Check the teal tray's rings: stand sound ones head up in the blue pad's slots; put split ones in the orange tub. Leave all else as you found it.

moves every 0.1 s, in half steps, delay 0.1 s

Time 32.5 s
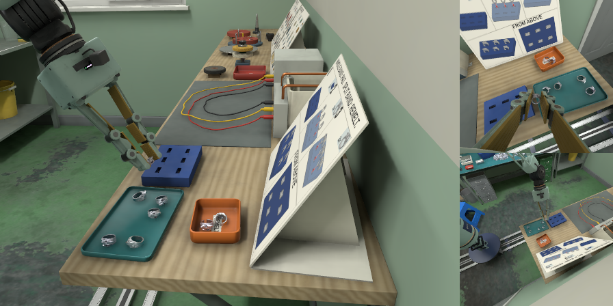C526 R456585427557581491450525417023e383434357

R521500564486484463500
R521500564486484463500
R519500564484484463500
R519500562482486464500
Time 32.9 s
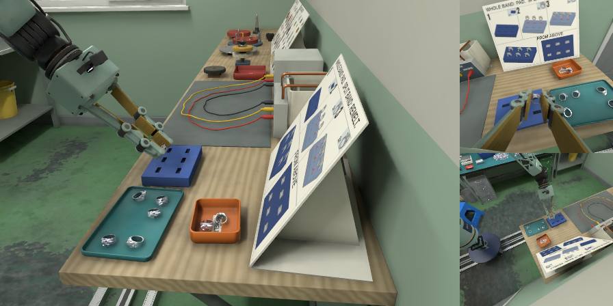C526 R461584441575565489465524409023e378450368

R521502562482486464500
R521506562480488464500
R521510562480488462500
R519518560480488462500
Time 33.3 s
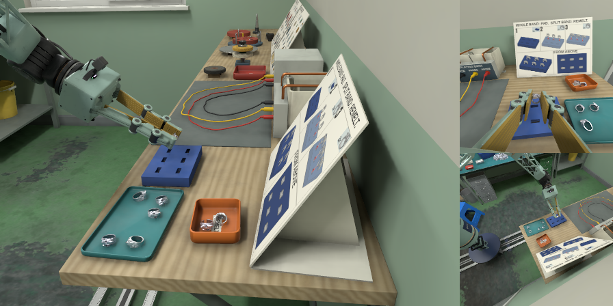C526 R465585454588546486477515404023e374472379

R516524555480488464500
R515534545480490466500
R511540531485490469500
R506536515489492475500
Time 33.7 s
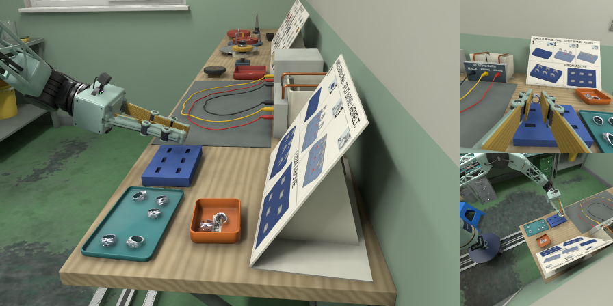C526 R468589463595527485483504402023e373492385

R500526504492494483500
R500514500
hold
hold
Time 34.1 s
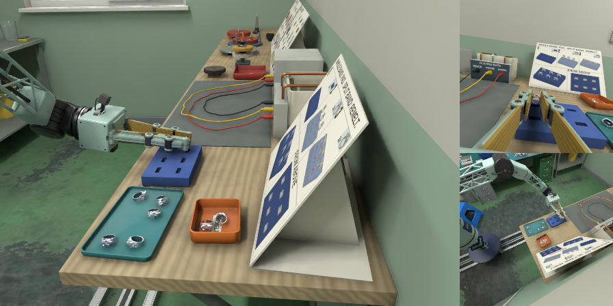C526 R469595465598514487487500401023e372505388

hold
R498504500500498500500
R498508498502494500500
R498508498
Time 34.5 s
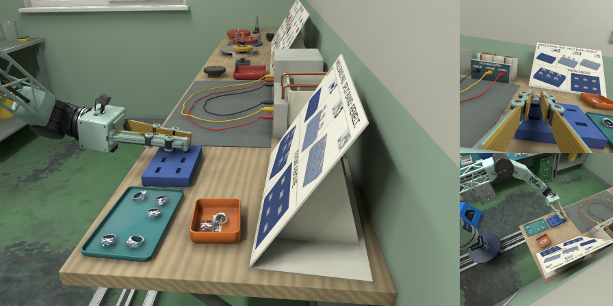C526 R469595465598515488488500401023e372504388

R500506500
R500506502
R500508500
hold
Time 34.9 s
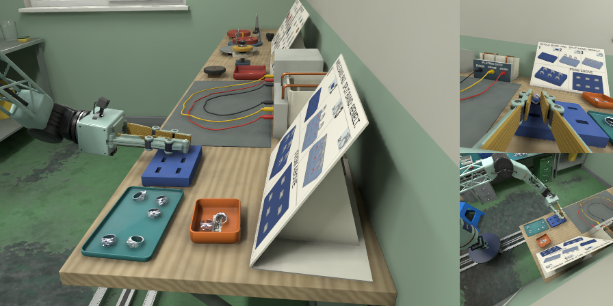C526 R469597465598515490489500401023e372505388

hold
R500500500
hold
R500500500500500500510
R500500500500500500507
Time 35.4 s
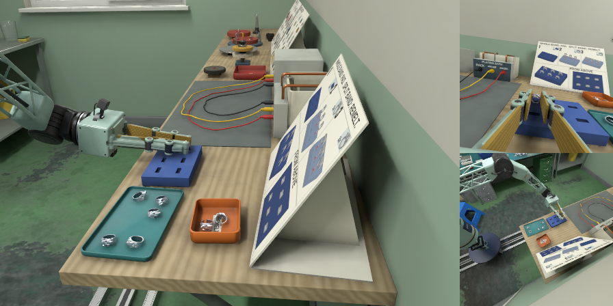C526 R469597465598515490490501401023e372505388

hold
hold
R498498500
R492490501
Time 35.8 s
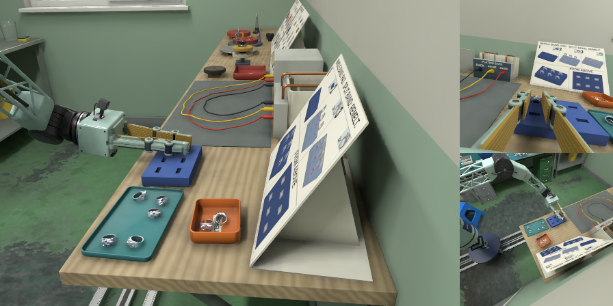C526 R469597465598515490490501401031e372505388

R488478501500500502500
R488464501507502507500
R492456497515504512500
R492458481522506518500
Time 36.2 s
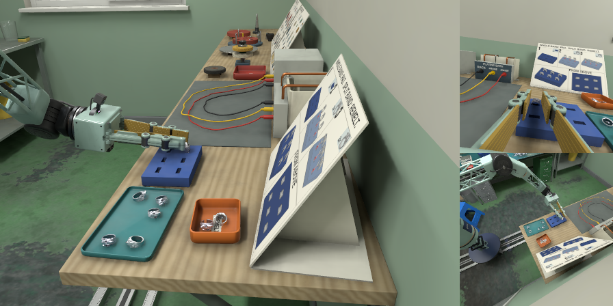C526 R466592465598518490489504401031e371495387

R492466463527506523500
R489476449529508525500
R486486443529512527500
R486494441527514527500
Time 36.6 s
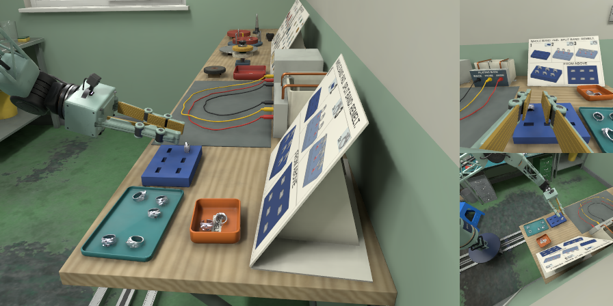C526 R465586458595531492485519403031e371478382

R487494439527516527500
R487498437525518529500
R485500437525518529500
R485500439523518528500
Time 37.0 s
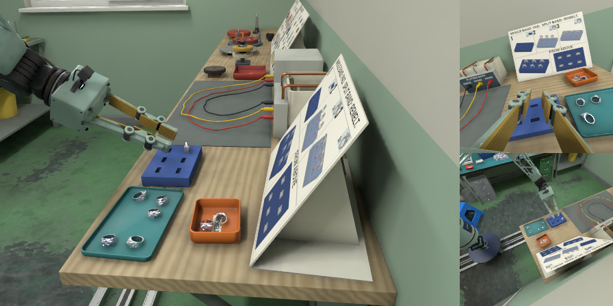C526 R461585446587548493473536411031e373457373

R486500441523520528500
R487502439523522530500
R487500437521522530500
R485500439519522530500
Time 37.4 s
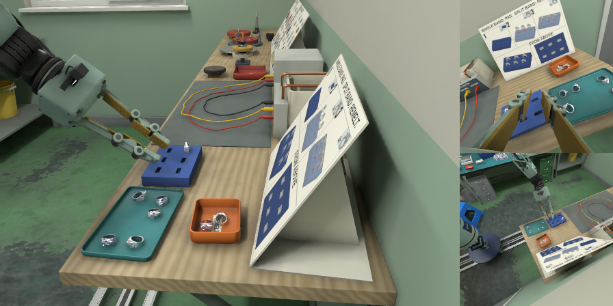C526 R458585431575566494453546424031e378438361

R485502439519522530500
R487502439519524528500
R485500439517524528500
R485500439515524529500
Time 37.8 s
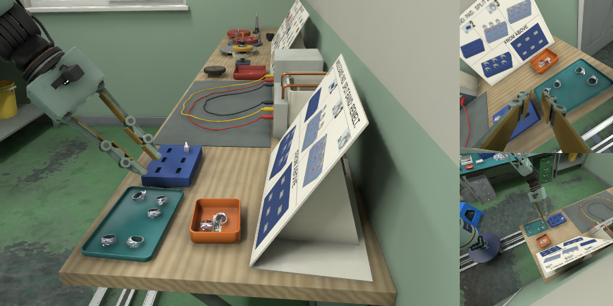C526 R455585420563577495437547438031e381428353

R487500437515526531500
R487502437515526531500
R488502441513526529500
R486502441511526529500
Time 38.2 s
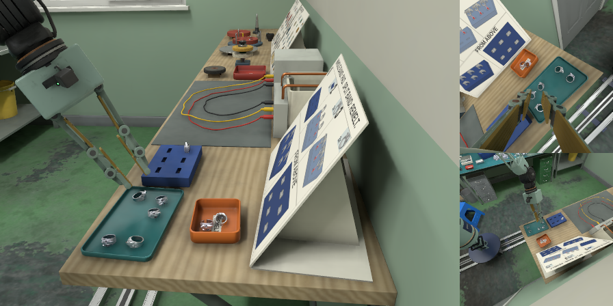C526 R451585406545589497418540459031e388416339

R485502439511528529500
R487506439509528529500
R487510439509528529500
R488516441507528531500
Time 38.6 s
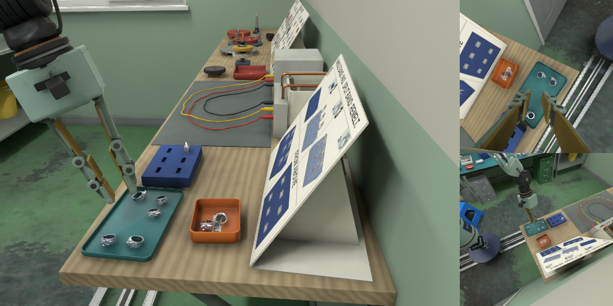C526 R448585395530595498407529477031e393411331

R488520443505528530500
R489532455505526530500
R492540467503524526500
R496538480502518522500
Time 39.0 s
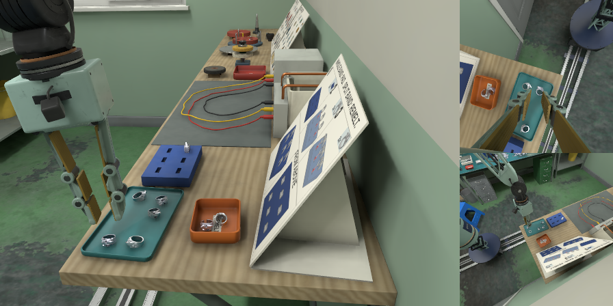C526 R445590383511599500401511497031e402409325

R497532494502512516500
R500516498
R500506500
hold
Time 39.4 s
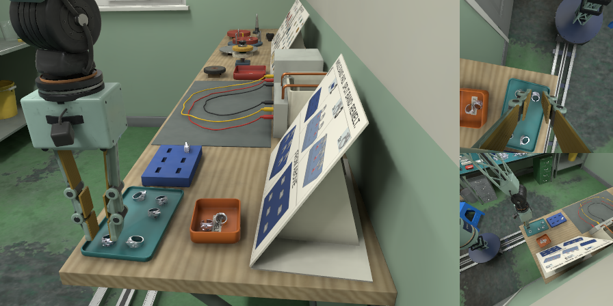C526 R444596381500600500400500507031e409413326

hold
hold
hold
R502510500498502500500
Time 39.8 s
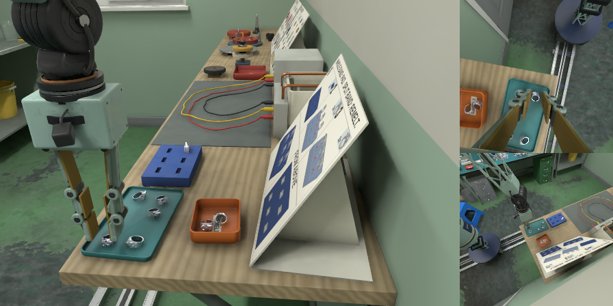C526 R444596381500600501400500507031e409413326

R502520500
R502524500
R500520498
R500514500
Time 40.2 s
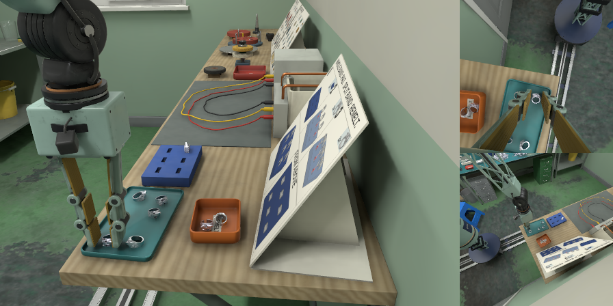C526 R445600381500600500400500508031e410415328

R500512500
hold
hold
hold
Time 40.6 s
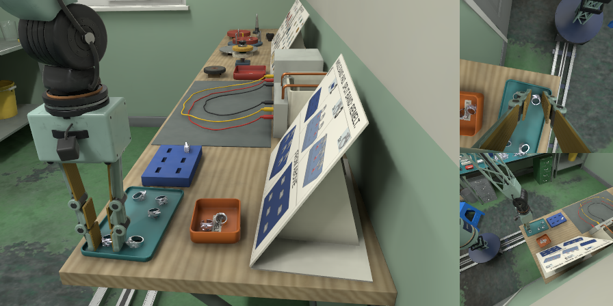C526 R444602381500600500400500508031e411417329

hold
R500502500500500500490
hold
hold
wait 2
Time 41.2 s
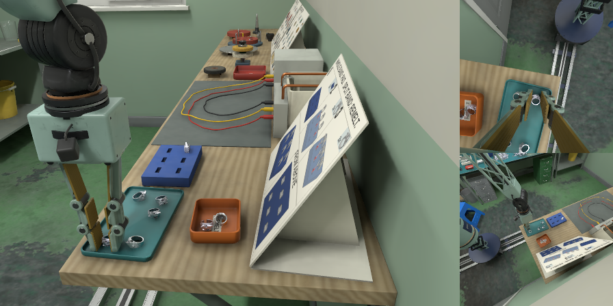C526 R444602380500600500400500508024e411417329

hold
R500500500500500500496
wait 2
R500486500
R500472500500496498500
R500458504497488490500
R503456510496480482500
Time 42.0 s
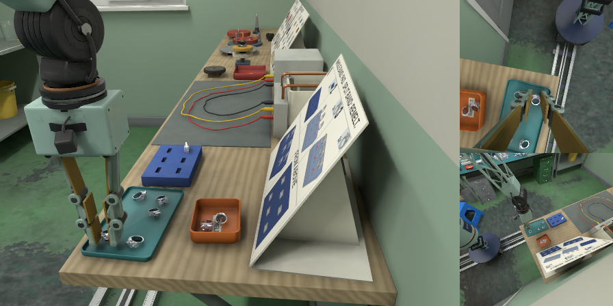C526 R445598380501600500400501506024e410415327

R506456521493476477500
R511458531493474473500
R513466543491472471500
R515474549489472469500
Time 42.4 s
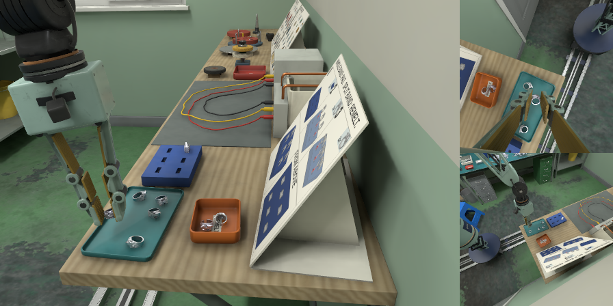C526 R446589385517599498402517487024e401409326

R516484555489472469500
R516488557489472469500
R516490557487472469500
R518496556487472471500
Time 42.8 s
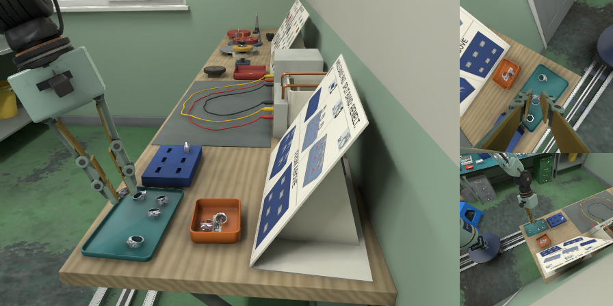C526 R450585398538592495413534463024e390413336

R518500556485472471500
R516498557485474469500
R516500559483474470500
R516500557481474470500
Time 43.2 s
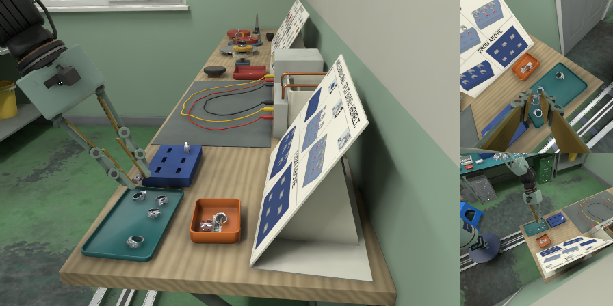C526 R454585409555583492429542443024e385422346

R518500556481476470500
R516500557481476470500
R516500557479478470500
R516500557477478470500
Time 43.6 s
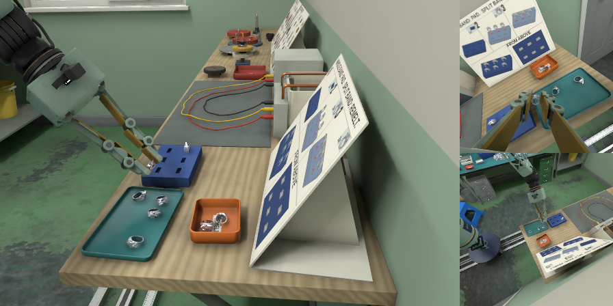C526 R457584420569572491446543428024e381430354

R516500559477478470500
R516500557477480470500
R516502557475482471500
R516502557473482471500
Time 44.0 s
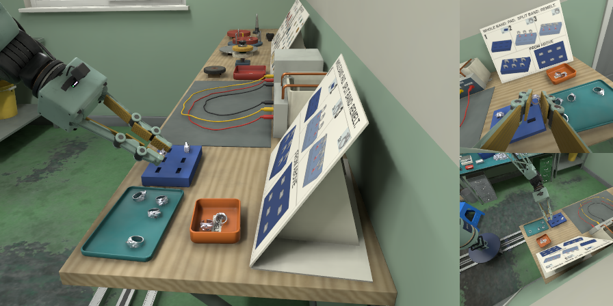C526 R461584431582557489463536414024e376444365

R516504557473482471500
R518508554473484471500
R516512555471484471500
R514516553471486471500
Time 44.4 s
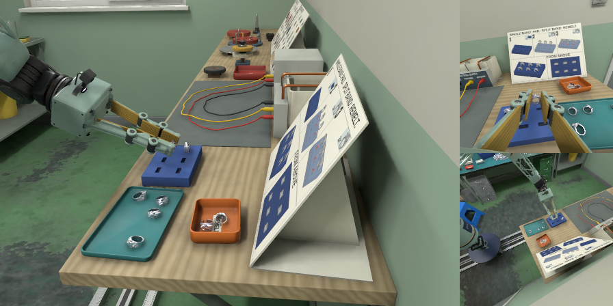C526 R465585443591540487477522405024e374461375

R513526547473486471500
R512536537473488471500
R506536521477490476500
R501532508484492484500
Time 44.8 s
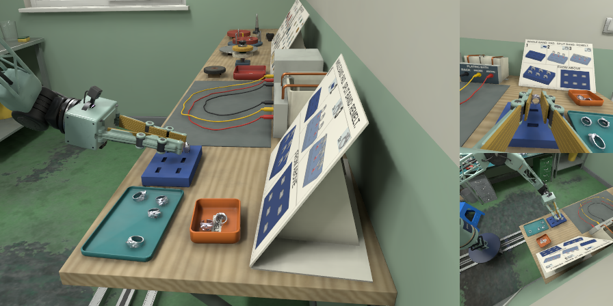C526 R467592452597519487486503401024e372488385

R498518500493494491500
R500508500498498496500
hold
hold
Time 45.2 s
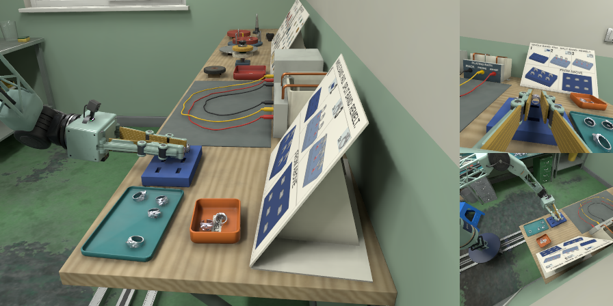C526 R467594452598515489489500401024e372492386

hold
hold
R500504502
R500508502
R500512502500498500500
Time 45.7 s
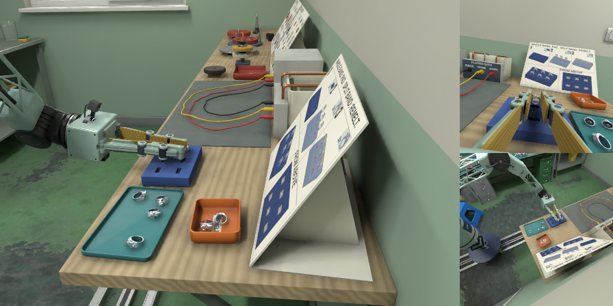C526 R467594452598515488488500401024e372493386

R500510500
R500510500
R500508500
hold
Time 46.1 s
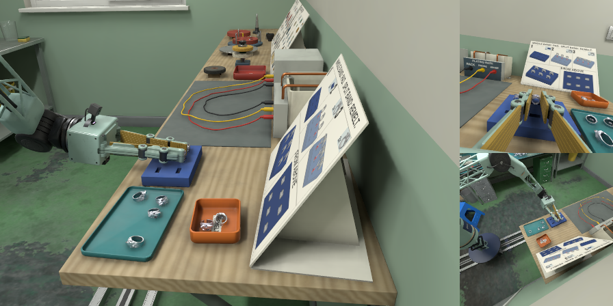C526 R467597452598515490489500401024e372494386

hold
hold
R500500500500500500510
R500500500500500500505
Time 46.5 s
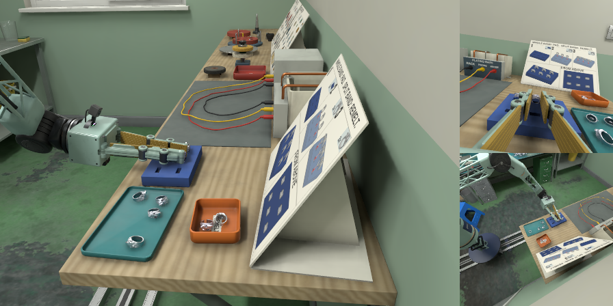C526 R467597452598515489489500401024e372494386

hold
hold
R496494500
R488484501
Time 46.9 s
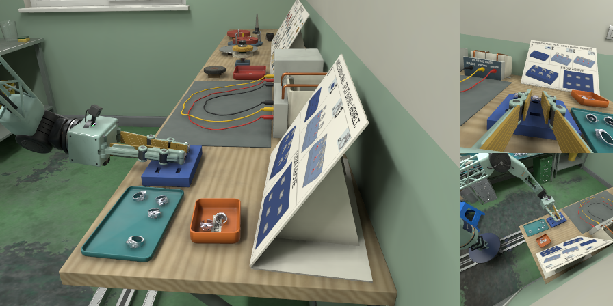C526 R467597452598515489489500401029e372494386

R486472501501500506500
R490466501500500516500
R495464494499500526500
R495466488498500534500
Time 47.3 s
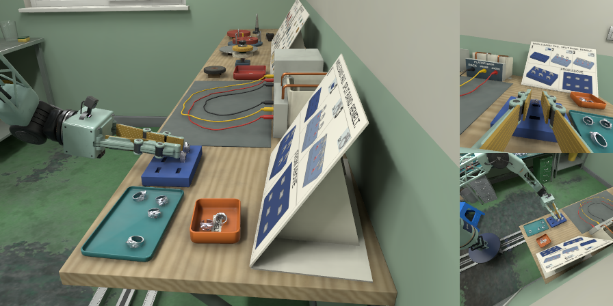C526 R465591453597521490490499400029e371482383

R492470479498500538500
R489478469498500542500
R488488461498498542500
R487492457498498542500
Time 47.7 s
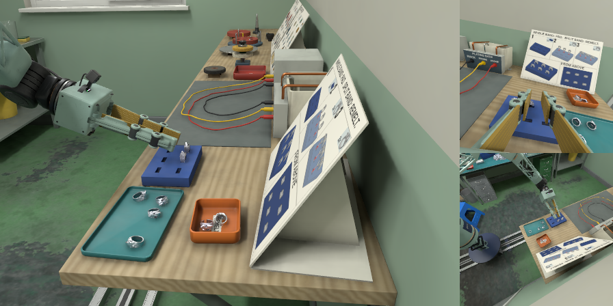C526 R463586447589545491492495400029e374459374

R485496457497498545500
R487498457497498545500
R489500457499498544500
R487500457499498544500
